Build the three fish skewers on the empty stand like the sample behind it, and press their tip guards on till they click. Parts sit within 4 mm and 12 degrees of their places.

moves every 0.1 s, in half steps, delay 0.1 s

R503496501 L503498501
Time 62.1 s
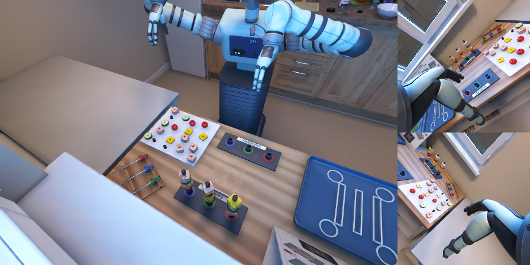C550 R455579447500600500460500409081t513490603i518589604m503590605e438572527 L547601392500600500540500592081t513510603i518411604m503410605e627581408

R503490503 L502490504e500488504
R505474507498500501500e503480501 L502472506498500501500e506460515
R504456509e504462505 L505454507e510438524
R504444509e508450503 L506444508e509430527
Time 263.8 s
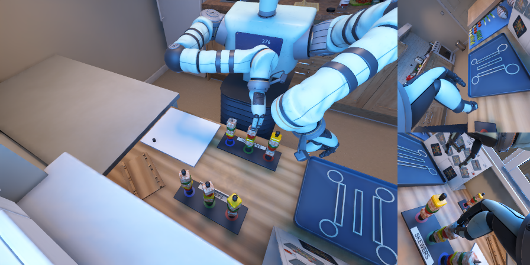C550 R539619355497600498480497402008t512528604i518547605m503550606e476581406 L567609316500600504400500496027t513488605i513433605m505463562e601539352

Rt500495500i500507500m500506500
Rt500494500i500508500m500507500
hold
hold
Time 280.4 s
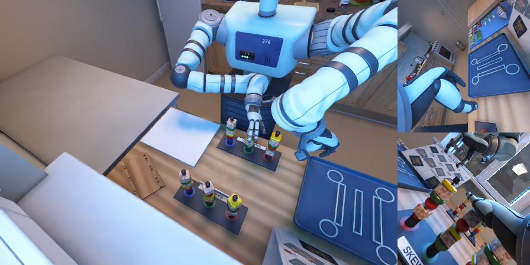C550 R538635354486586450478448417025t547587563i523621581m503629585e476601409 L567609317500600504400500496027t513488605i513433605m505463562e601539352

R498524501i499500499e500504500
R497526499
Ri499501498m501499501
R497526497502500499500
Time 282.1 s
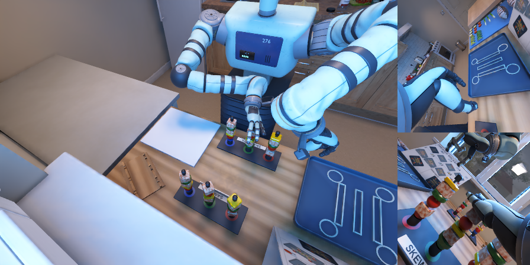C550 R538636354487585449477448418025t547587563i526623576m501628586e476602409 L567609317500600504400500496027t513488605i513433605m505463562e601539351

Ri493496506m507498503
R497528497i492496506m507499501
R497532497m508500500
Ri491496506
Rm509500500
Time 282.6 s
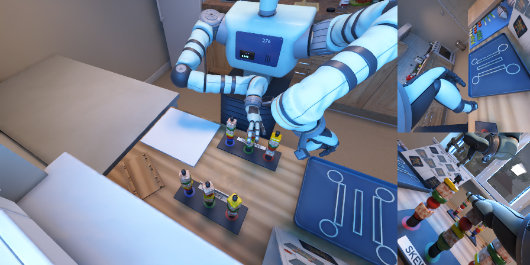C550 R538636354487585449477447418025t547587563i525623578m501628587e476602409 L567609317500600504400500496027t513488605i513433605m505463562e601540351

Ri490494507
R495534498m509499501
Ri490494506m509499501
Ri490495505
Ri490495505m510498501
R495536498i490495506
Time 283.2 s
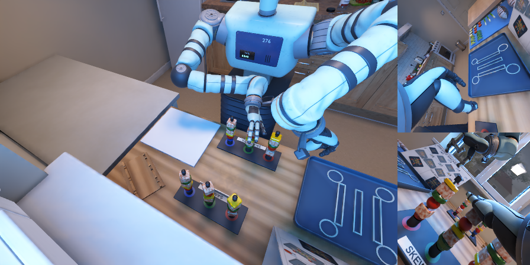C550 R538636354487585449477447418025t547587563i523620581m502629585e476602409 L567609317500600504400500496027t513488605i513433605m505463562e601540351

R495538498
Ri490495505m509498502
R495540498i490494506
R498500496500500500500i491494506m506498503
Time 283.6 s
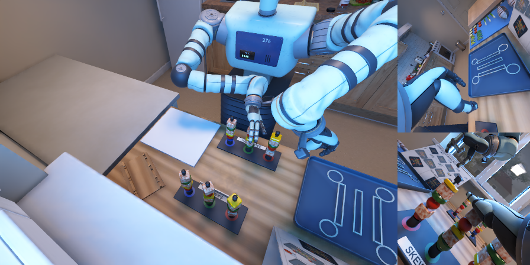C550 R538635354487585449478447418025t547587563i522620582m506629585e476602409 L567609317500600504400500496027t513488605i513433605m505463562e601540351

Ri491496504
Ri494496503m505498502
Ri496499500m502499501
R501506508m501499501
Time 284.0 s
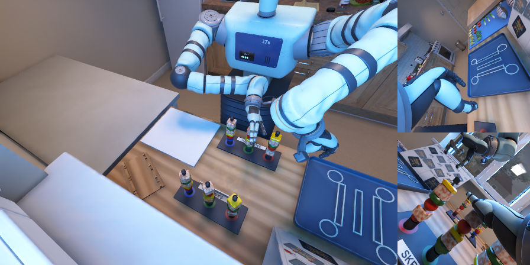C550 R538635353487585449477447418022t547587563i516615587m509629586e476602409 L567609316500600504400500496027t513488605i513433605m505463562e601539352

Ri498501499m500499501
Ri499501498m502499501
Ri500502498m501499501
R498496501i501502497
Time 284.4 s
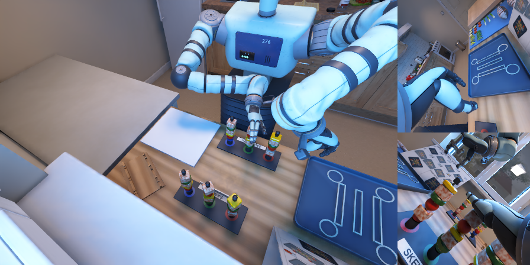C550 R538635354487585449478447418022t547587563i516615587m508629585e476602409 L567609317500600504400500496027t513488605i513433605m505463562e601539352

R498480505502500499500i502504496m500499500e497486497
R499466507i503504495m499499500e495480498
R499460507503500501500i504503497m498500500
R500468506i504502498m496501500
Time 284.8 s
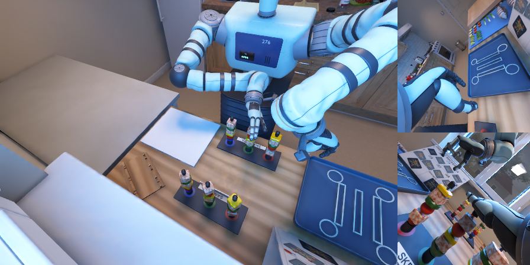C550 R538629354487586450478448417024t547587563i520620582m507628586e476599408 L567609316500600504400500496027t513488605i513433605m505463562e601539352

R500478506
hold
R499496503m499500500
hold
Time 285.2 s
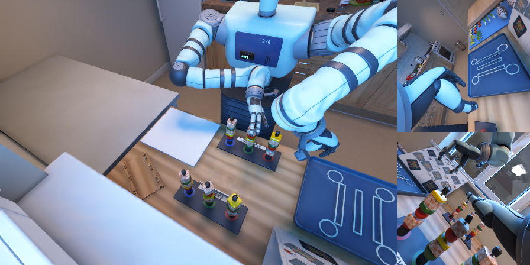C550 R538626355486586450478449417025t547587563i522621581m504629586e476599408 L567609316500600504400500496027t513488605i513433605m505463562e601539352

hold
R499476503m500500499
R499452503e497478497
R499436503506500498500m500499500e498466494
R501430502512500497500m500500501e500460494
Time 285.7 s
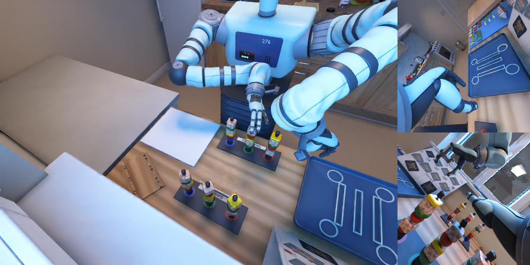C550 R538621355487586451478449417025t547587563i522621581m504629585e475596408 L567609316500600504400500496027t513488605i513433605m505463562e601539352

R501448502521500493500e500466494
R500472500529502492500
R498486501533502490500m500500499
R500490500533500490500m500500499
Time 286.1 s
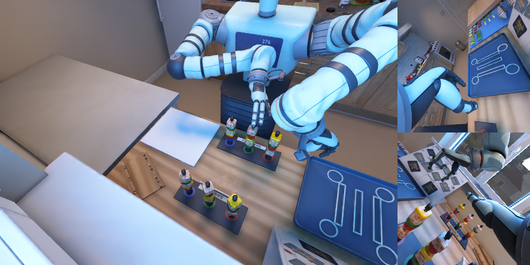C550 R538611355490593465476463410025t547587563i522621581m504629586e476589406 L567609316500600504400500496027t513488605i513433605m505463562e601539352

R500492500533500490500
R501494502531500491500m500499500
R499494503525500492500m500499500
R499496503519500494500m500499500
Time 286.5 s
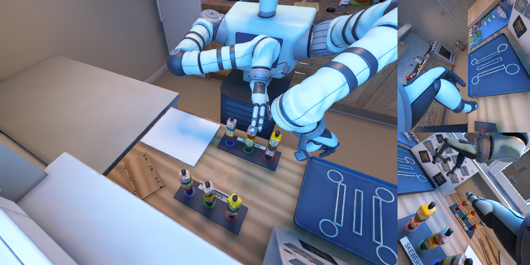C550 R539610355497600492474491404023t547587563i523621581m504626590e477584405 L567609316500600504400500496027t513488605i513433605m505463562e601539352

R498498501511500495500m500504495
R499496503506500498500
hold
hold
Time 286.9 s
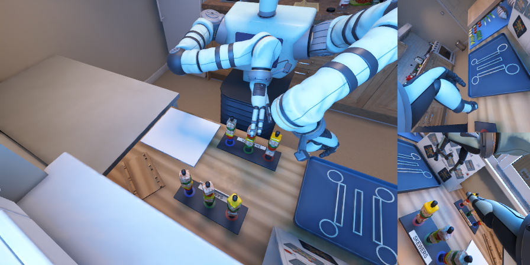C550 R539610355500600500474500404023t547587563i523621581m504626590e477583405 L567609316500600504400500496027t513488605i513433605m505463562e601539352

R499498503
hold
Rm500504496
Rt509494503i499496505m500503496
Rt519473516i498488512m500493506
Rt512448532i496476519m500479515
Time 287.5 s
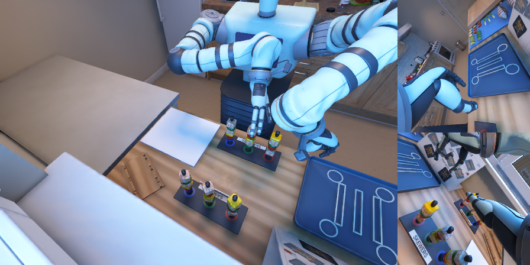C550 R539610355500600500474500404025t549586563i522620582m504629586e477583405 L567609316500600504400500496027t513488605i513433605m505463562e601539352

Rt484429537i496475517m500469516
Rt450427526i498484510m500472511
Rt453449510i499491504m500483504
Rt474475499i500495502m500492501
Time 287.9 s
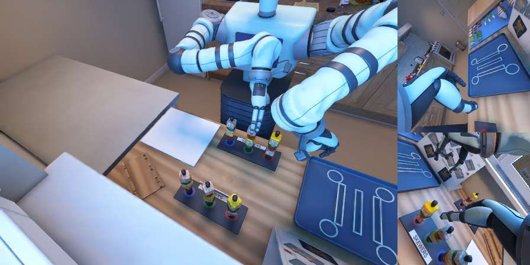C550 R539610355500600500474500404075t532506606i518594602m504595605e477583405 L567609316500600504400500496027t513488605i513433605m505463562e601539352

Rt490489497
Rt495502500i500498501m500496500
R501500502t496510501i500493501m500491501
R501502502t498514500i500488500m500487500
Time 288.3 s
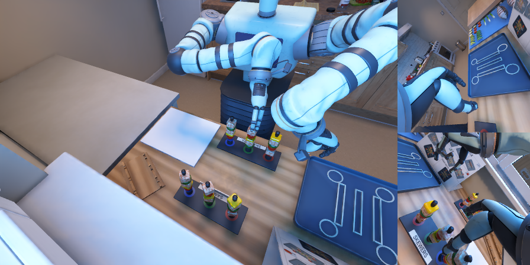C550 R539610355500600500474500404081t514492604i518587605m504590605e477583405 L567609316500600504400500496027t513488605i513433605m505463562e601539352

R500504504t500511500i500489500m500488500
R500506504t500510500i500490500m500488500
R499508503t500512500i500489500m500488500
R499508503t500512500i500489500m500488500
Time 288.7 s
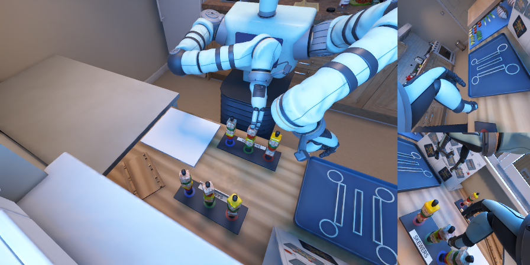C550 R539612355500600500474500404051t513508605i518572606m504573605e477585405 L567609316500600504400500496027t513488605i513433605m505463562e601539352

R500506504t500511500i500489500m500488500
R500506504t500501500i500498500m500499500
R500508504t500506499i500495499m500498499
R500508504t500503500i500496500m500496500
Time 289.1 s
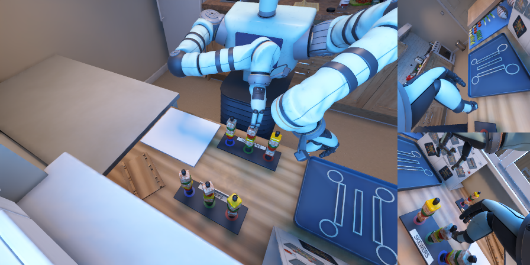C550 R539614355500600500474500404031t513518605i518561606m504562605e477586405 L567609316500600504400500496027t513488605i513433605m505463562e601539352

R499506503t500502500i500496500m500498500
R499506503
R500506504t500501500i500498500m499500500
R500504504t500501500i500500499m500497500
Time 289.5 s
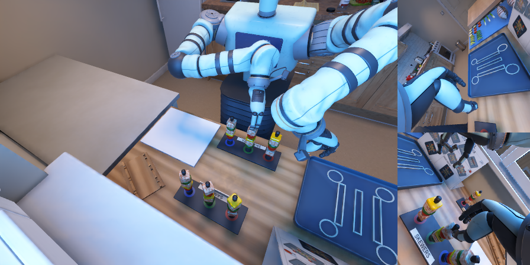C550 R539616355500600500474500404026t513521605i518558606m504561605e477588406 L567609316500600504400500496027t513488605i513433605m505463562e601539352

R501504502t500501500i500501500m500497500
R501504502t500499500i500501500
R499502503t500499500
R500500504
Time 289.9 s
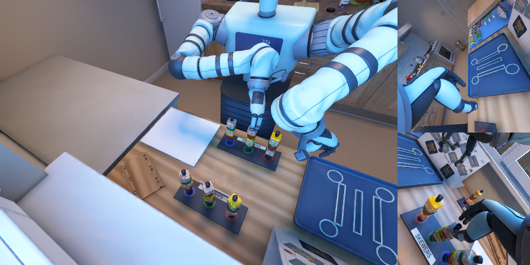C550 R539618355500600500474500404024t513521605i518558605m504558605e477589406 L567609316500600504400500496027t513488605i513433605m505463562e601539352

R500500504
R499500503e501514502
R499500503
hold
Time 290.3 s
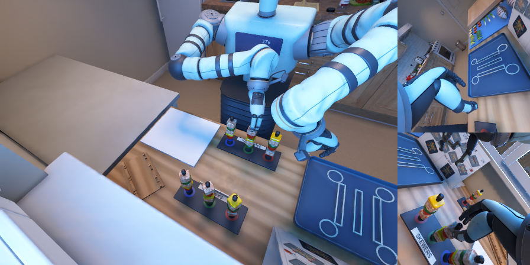C550 R539618355500600500474500404025t513521605i518558605m504558605e477590406 L567609316500600504400500496027t513488605i513433605m505463562e601539352

hold
hold
Rt500505500i500495500m500495500
hold
Rt500505500i500495500m500495500
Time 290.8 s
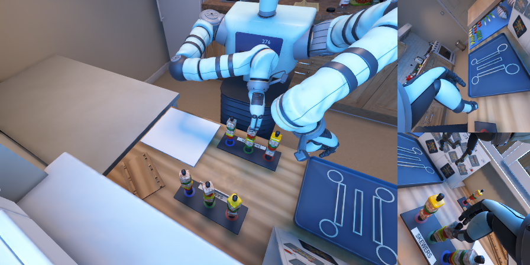C550 R539619355500600500474500404018t513524605i518554605m504554605e477591406 L567609316500600504400500496027t513488605i513433605m505463562e601539352

Rt500505500i500495500m500495500
Rt500505500i500495500m500495500
Rt500501500i500499500m500499500
Rt500505498i500496498m500499499
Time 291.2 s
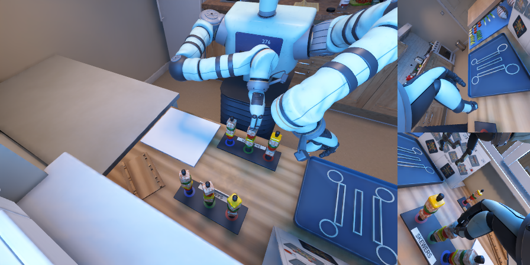C550 R539619355500600500474500404009t513528605i518550606m504549605e477591406 L567609316500600504400500496027t513488605i513433605m505463562e601539352

Rt501508497i500495498m500498499
Rt500505498i500497499m500499499
Rt500503499m500498499
hold
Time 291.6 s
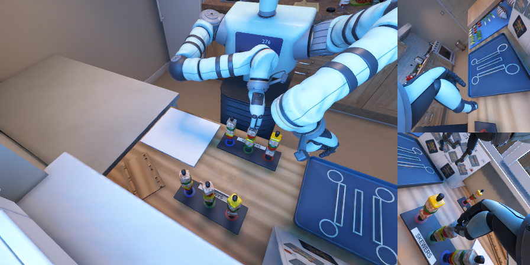C550 R539619355500600500474500404007t513530604i518549605m504549605e477591406 L567609316500600504400500496027t513488605i513433605m505463562e601539352

hold
Rt500504499i499497499
hold
hold
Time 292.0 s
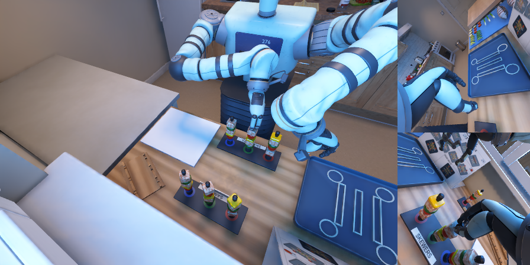C550 R539619355500600500474500404007t513530604i518549605m504549605e477591406 L567609316500600504400500496027t513488605i513433605m505463562e601539352

R500494504
hold
R499498503
R499500503t501505499
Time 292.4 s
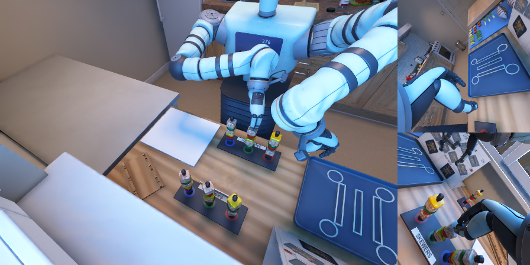C550 R539619355500600500474500404007t513530604i517549605m504549605e477590406 L567609316500600504400500496027t513488605i513433605m505463562e601539352

hold
hold
Rt500504499
Rt500501500i500499500m500499500
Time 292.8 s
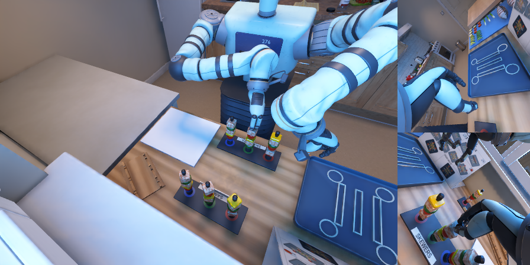C550 R539619355500600500474500404006t513530604i517549605m504549605e477591406 L567609316500600504400500496027t513488605i513433605m505463562e601539352

Rt500499500i500501500m500501500
Rt500499500i500501500m500502500
Rt500498500i500502500m500502500
Rt500497500i500503500m500503500
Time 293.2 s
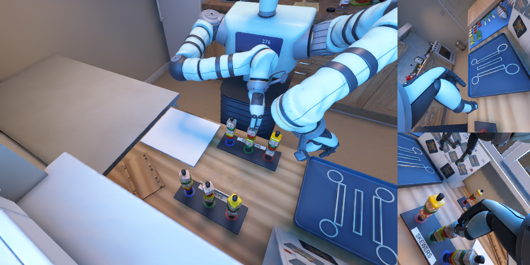C550 R539619355500600500474500404010t513528604i517550605m503551605e477591406 L567609316500600504400500496027t513488605i513433605m505463562e601539352

Rt500494500i500506500m500506500
hold
Rt500496500i500504500
hold
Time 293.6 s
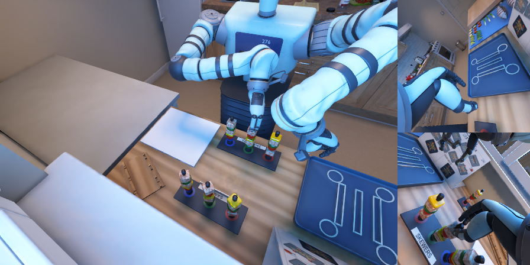C550 R539619355500600500474500404020t513523604i517556605m503556605e477591406 L567609316500600504400500496027t513488605i513433605m505463562e601539352

hold
R500484504494500502500t500499500i500501500
R500474504488502503500m500501500
R500476506481504506500
R501482508472504510500
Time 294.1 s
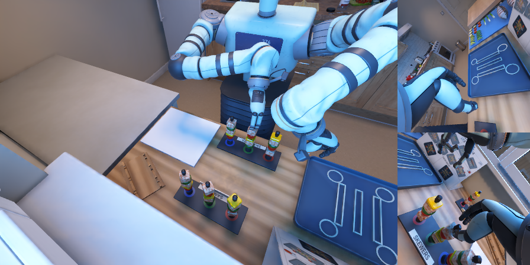C550 R539616355499600496473496404023t512522604i518557605m503557605e477589406 L567609316500600504400500496027t513488605i513433605m505463562e601539352

R501486508468506511500
R501490508468506511500
R501490508466506512500e504508498
R500490506467504510500e508510499
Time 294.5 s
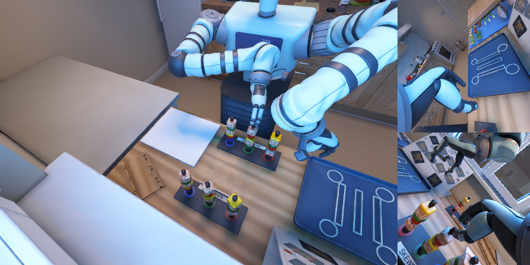C550 R539613355490596473470472409024t512521604i518557605m503558605e477586405 L567609316500600504400500496027t513488605i513433605m505463562e601539352

R500492506473504509500
R500494506481504506500
R500494506486502504500
R500496504493500503500
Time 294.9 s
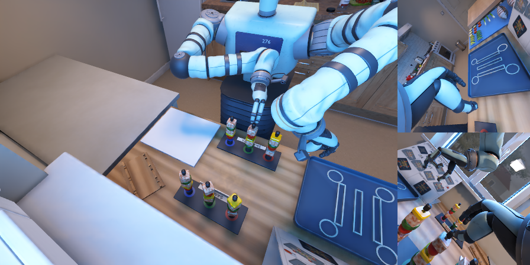C550 R539612355484588455470452418024t512521604i518557605m503558605e479588405 L567609316500600504400500496027t513488605i513433605m505463562e601539352

hold
hold
hold
Rt513504500i501510501m500504502
Rt533520493i502531498m500522504
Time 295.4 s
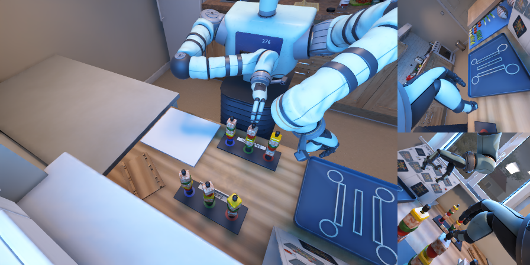C550 R539612355482586452471449419024t512521604i518557605m503558605e479588405 L567609316500600504400500496027t513488605i513433605m505463562e601539352

Rt542537481i504549487m500549497
Rt530548468i504546480m500559483
Rt501550462i503530480
Rt489533474i501514488
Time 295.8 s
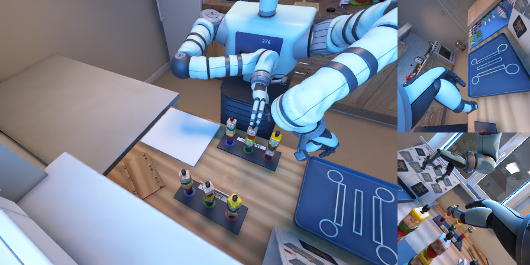C550 R539612355482586452471449419037t560563581i522610592m503614599e479588405 L567609316500600504400500496027t513488605i513433605m505463562e601539352

Rt490515488i501507493m500508492
Rt495505496m500506494
R500500504t497503499i500502498
R500518504
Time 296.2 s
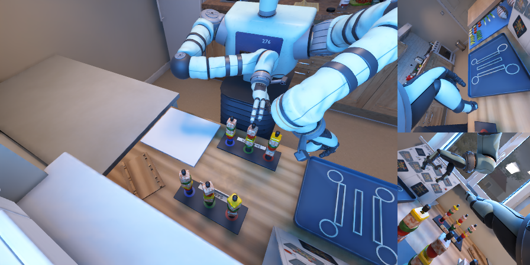C550 R539612355482586452471449419024t549586562i523620582m503627588e479588405 L567609316500600504400500496027t513488605i513433605m505463562e601539352

R500540504t498500501
R498554505
R498560505e500526504
R498558505e502522504
